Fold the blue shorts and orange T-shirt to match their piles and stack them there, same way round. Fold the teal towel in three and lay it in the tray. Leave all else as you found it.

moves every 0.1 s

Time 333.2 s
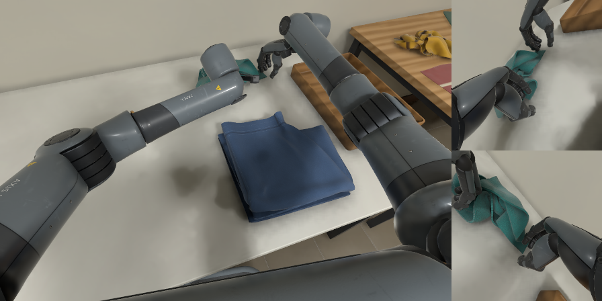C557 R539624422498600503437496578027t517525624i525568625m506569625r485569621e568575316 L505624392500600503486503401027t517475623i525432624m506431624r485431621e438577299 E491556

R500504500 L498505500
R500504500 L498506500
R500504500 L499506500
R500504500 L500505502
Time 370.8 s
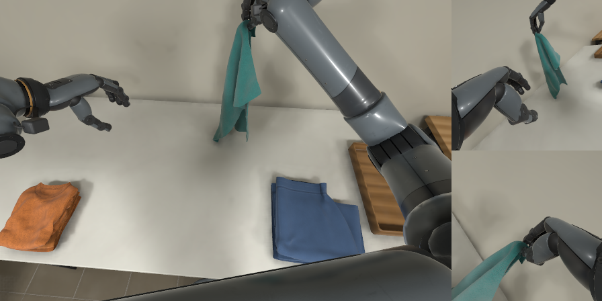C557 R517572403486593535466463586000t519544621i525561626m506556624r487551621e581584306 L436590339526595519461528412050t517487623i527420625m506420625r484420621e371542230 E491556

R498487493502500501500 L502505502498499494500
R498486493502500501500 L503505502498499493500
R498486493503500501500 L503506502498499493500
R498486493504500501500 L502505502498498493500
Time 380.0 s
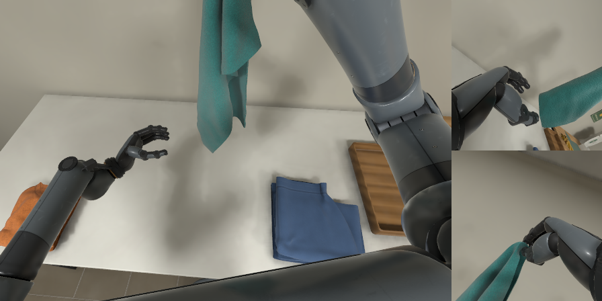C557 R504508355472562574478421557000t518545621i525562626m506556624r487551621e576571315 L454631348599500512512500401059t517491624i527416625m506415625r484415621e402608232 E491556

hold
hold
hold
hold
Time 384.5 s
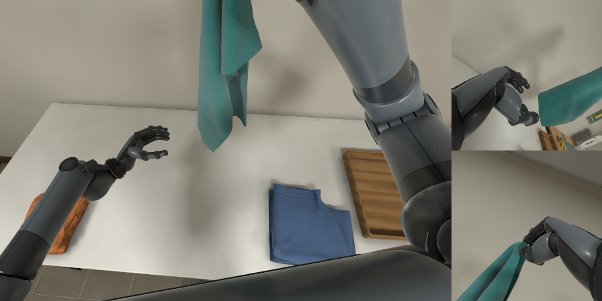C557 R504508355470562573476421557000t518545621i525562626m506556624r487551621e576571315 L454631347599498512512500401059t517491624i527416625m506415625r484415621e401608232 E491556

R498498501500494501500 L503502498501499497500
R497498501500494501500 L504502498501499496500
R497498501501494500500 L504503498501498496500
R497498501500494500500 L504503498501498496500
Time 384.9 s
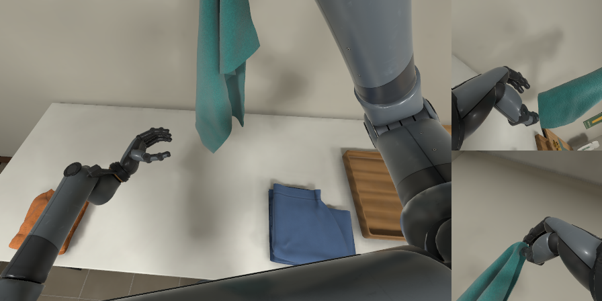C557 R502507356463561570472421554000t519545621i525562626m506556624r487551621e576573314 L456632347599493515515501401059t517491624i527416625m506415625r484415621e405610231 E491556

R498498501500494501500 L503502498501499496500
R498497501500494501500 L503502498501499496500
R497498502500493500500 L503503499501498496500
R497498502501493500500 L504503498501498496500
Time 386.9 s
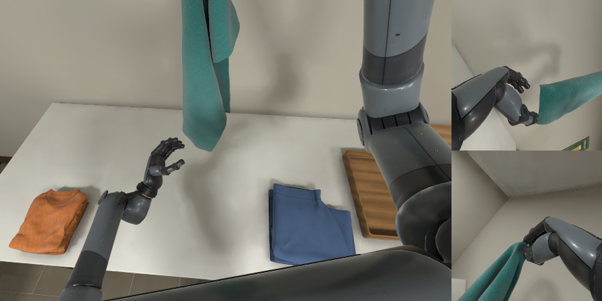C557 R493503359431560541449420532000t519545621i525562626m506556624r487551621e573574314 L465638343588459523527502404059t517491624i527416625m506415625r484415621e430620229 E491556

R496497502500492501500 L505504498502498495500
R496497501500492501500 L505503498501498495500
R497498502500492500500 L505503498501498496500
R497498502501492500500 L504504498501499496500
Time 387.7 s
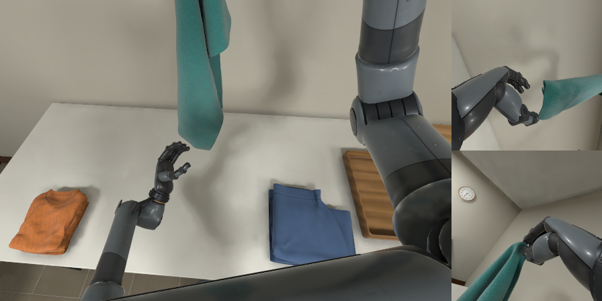C557 R490500361423560523443420517000t519545621i525562626m506556624r487551621e569571317 L469640341579444526533502405059t517491624i527416625m506415625r484415621e439621232 E491556

R497498502500493501500 L504503498501499496500
R496498502500493500500 L504503498501499495500
R496497502500493500500 L504503498501498495500
R496497501500493500500 L504503498501498496500
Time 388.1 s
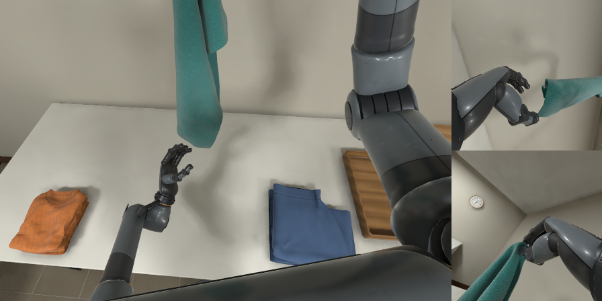C557 R488500362421559515442419511000t519545621i525562626m506556624r487551621e566569318 L471641341574439527535501406059t517491624i527416625m506415625r484415621e443621234 E491556

R497498501500493500500 L504503498502499496500
R497498501500493500500 L505503499501499496500
R497498502500494500500 L504503499501499496500e501500505
R496497502500494501500 L504502498501499496500e498500506
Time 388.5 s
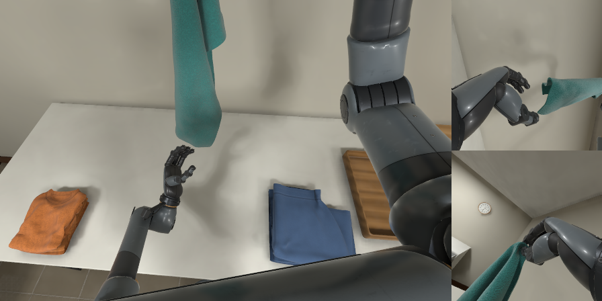C557 R486498362420559507441419505000t519545621i525562626m506555624r487551621e563566320 L473642340570434527537501407059t517491624i527416625m506415625r484415621e444621236 E491556

R496498501500494501500 L503502498501498497500e499499506
R497498501500494500500 L503503499501498497500
R497498501500495500500 L504503499501499496500
R497498501500495500500 L504502499501499497500e500500506
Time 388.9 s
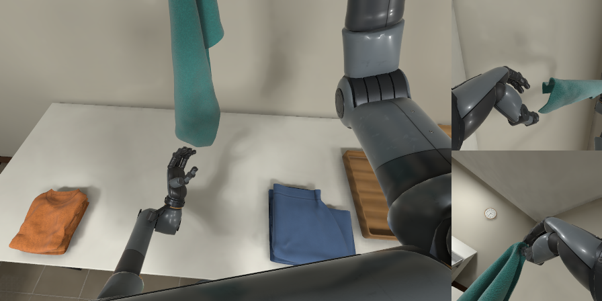C557 R485498362419559501441419501000t519545621i525562626m506555624r487551621e560564321 L474644340566430527538500408059t517491624i527416625m506415625r484415621e446620239 E491556

Le497500503
L500500499
hold
hold
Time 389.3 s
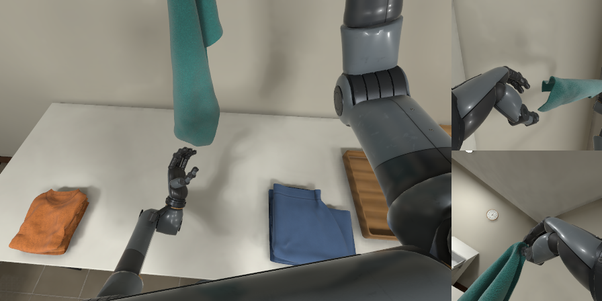C557 R484498362419559498441419499000t519545621i525562626m506555624r487551621e560563321 L475644339565429527539500408059t517491624i527416625m506415625r484415621e445620240 E491556

hold
hold
hold
R500500500
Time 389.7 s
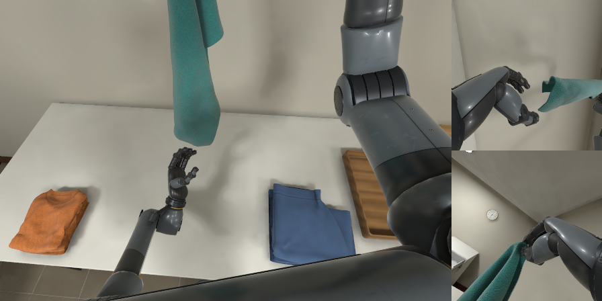C557 R484498362419559499441419499000t519545621i525562626m506555624r487551621e559563321 L475644339565430527539500408059t517491624i527416625m506415625r484415621e445620240 E491556

hold
hold
hold
hold
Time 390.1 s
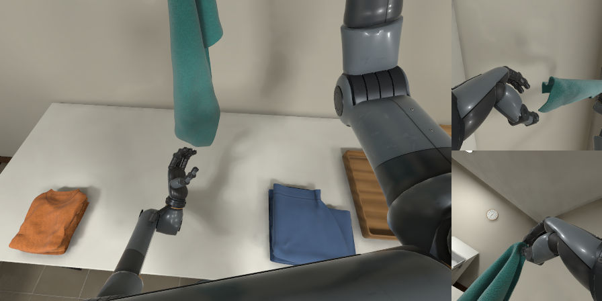C557 R484498363419559499441419499000t519545621i525562626m506555624r487551621e560563321 L475644339565430527539500408059t517491624i527416625m506415625r484415621e445620240 E491556

hold
hold
hold
hold
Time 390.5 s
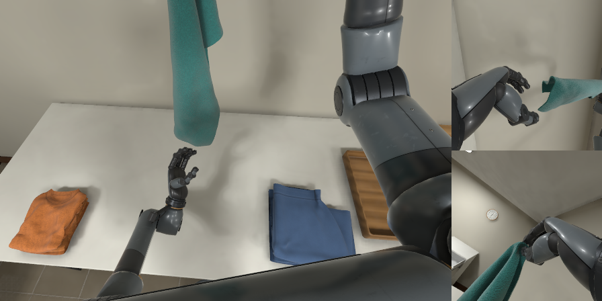C557 R484498363419559499441419499000t519545621i525562626m506555624r487551621e560563321 L475644339565430527539500408059t517491624i527416625m506415625r484415621e445620240 E491556

hold
hold
hold
hold
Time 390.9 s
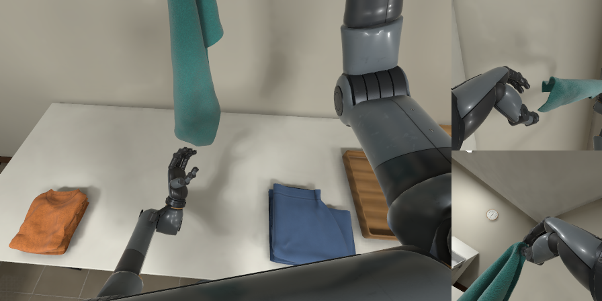C557 R484498363419559499441419499000t519545621i525562626m506555624r487551621e559563321 L475644339565430527539500408059t517491624i527416625m506415625r484415621e445620240 E491556

hold
hold
hold
hold
L502496501500500499500
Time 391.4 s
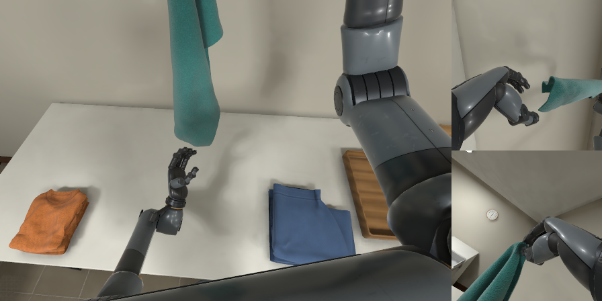C557 R484498363419559499441419499000t519545621i525562626m506555624r487551621e560563321 L475643339565429527539500408059t517491624i527416625m506415625r484415621e445620240 E491556

L505493502501500498500t500499500r500501500e500500498
L506491501501500498500t500495500i500502500m500501500e499500498
L506490502501499498500t500498500m500502500r500502500e499500497
L507489502501499498500t500494500i500504500e500500497
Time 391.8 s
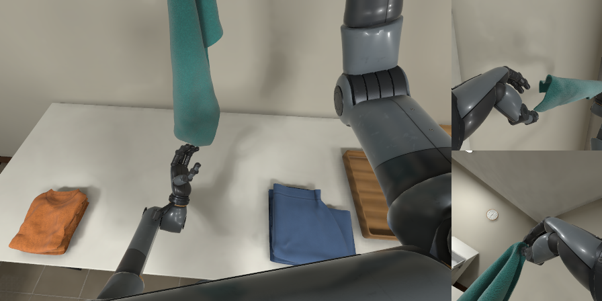C557 R484498362419559499441419499000t519545621i525562626m506555624r487551621e559563321 L477639340563427527540500408055t517488624i527418625m506417625r484417621e445620239 E491556

L507489502501499498500t500499500i500502500m500502500r500502500e501500497
L507489502501499498500t500497500i500502500
L508488502501500498500t500501500m500503500r500502500
L508488502501500498500t500497500i500502500m500501500r500502500
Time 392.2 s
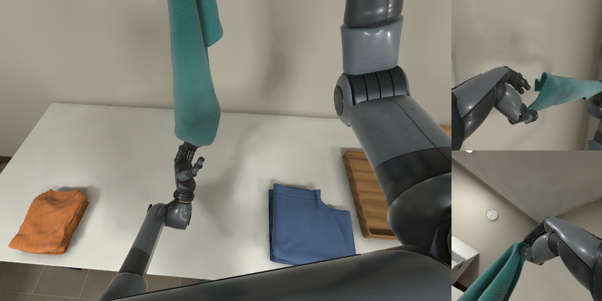C557 R484498362419559499441419499000t519545621i525562626m506555624r487551621e559563321 L480634341560425526540500409050t517486624i527420625m506419625r484419621e446621238 E491556

L508488502501499498500t500499500m500502500r500502500
L508489502500499498500t500497500i500502500r500502500
L507489502501500498500t499500500m500502500r500502500
L507489501501500498500t500497500i500502500m500501500
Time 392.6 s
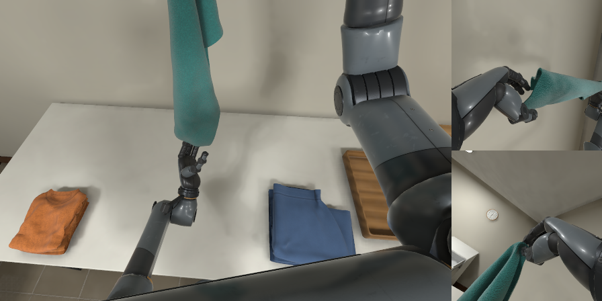C557 R484498363419559499441419499000t519545621i525562626m506555624r487551621e559563321 L484629342558423526541500409046t517484624i526422625m506421625r485421621e449621237 E491556

L507490502501499498500t501500500i500501500m500502500r500502500
L506491502t501500500
L505492501501500499500t500501500
L503495500500500499500
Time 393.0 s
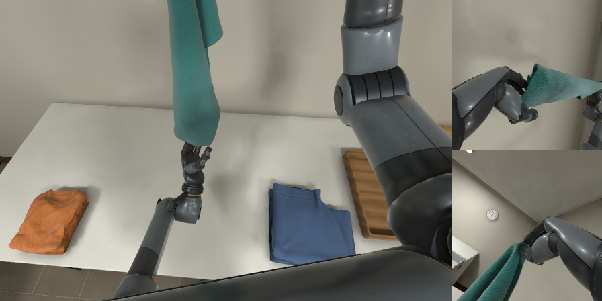C557 R484498363419559499441419499000t519545621i525562626m506555624r487551621e559563321 L486625343556421526542500409045t517484624i526423625m506422625r485422621e451621236 E491556

hold
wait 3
Li500501500
Lt500497500i500502500m500501500r500502500
Lt500489498i500506499m500503499
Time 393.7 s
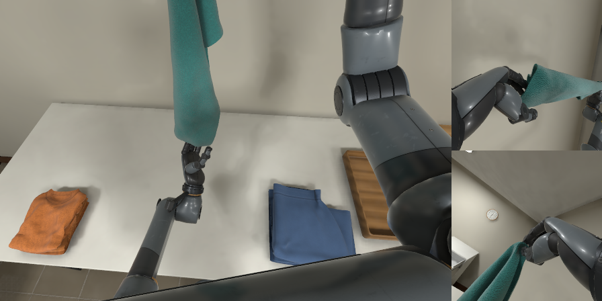C557 R484498363419559499441419499000t519545621i525562626m506555624r487551621e559563321 L486625343556421526542500409042t517482624i526424625m506423625r485423621e451621235 E491556

Lt500497500i500502500m500501500
Lt501490498i499506499m500504499r500504500
Lt500502501i500501501m500502501r500502500
Lt500497500i500502500m500501500r500505500
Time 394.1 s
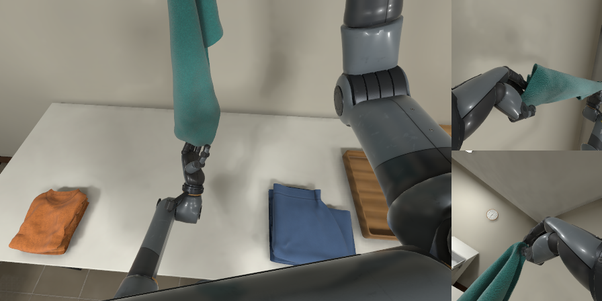C557 R484498363419559499441419499000t519545621i525562626m506555624r487551621e559563321 L486625343556421526542500409032t517476623i526429625m506426624r485427621e451621235 E491556

L500499500t500489498i500506499m500503500
Lt500500501i500502500m500504500
Lt500493498i500505499m500504499
Lt500505501i500498500m500500501
Lt500502501i500501501m500504501r500503500
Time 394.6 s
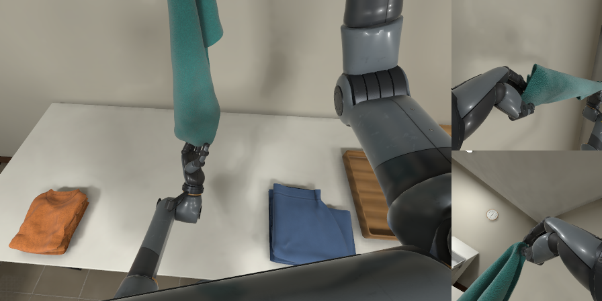C557 R484498363419559499441419499000t519545621i525562626m506555624r487551621e559563321 L486625343556421526542500409024t517471623i525432624m506429625r485430621e451621235 E491556

L500499500t500500501i500500501m500501500
Lt501486496i499508498m500504498r500503500
Lt500497499i500503499m500502499
Lt499502501i500502500m500503500r500503500
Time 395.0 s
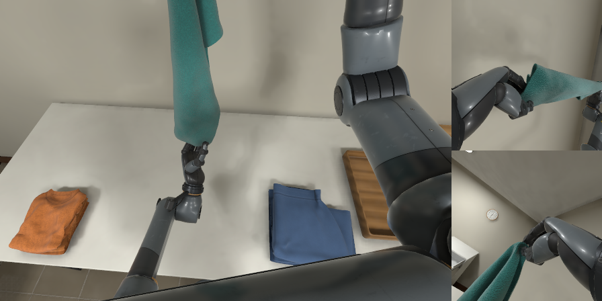C557 R484498363419559499441419499000t519545621i525562626m506555624r487551621e559563321 L486624343556421526542500409013t518464621i525437623m506433624r486433621e451621235 E491556

L499499499t499505502i500500501m500503501r500503500
Lt500505501i500497501m500499501r500504500
Lt501493498i500503499m500501499r500505500
Lt500499500i500501500m500503500r500501500
